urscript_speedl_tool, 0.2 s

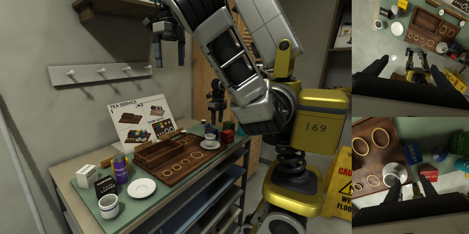R 219 346 945, -1 100 0, 77 1 64, 51. L -17 13 634, 0 100 0, 60 0 80, 110. Base. Camera 501, -1 31 95, 100 4 0

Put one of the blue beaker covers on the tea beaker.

speedl(in_tool([0.048, 0.263, 0.047, 0.00, 0.00, 0.00]), a=5) # right
rq_move(145) # right
speedl(in_tool([0.000, 0.000, 0.000, 0.00, 0.00, 0.00]), a=5) # left
rq_move(0) # left
set_base([0.000, 0.000, 0.00])
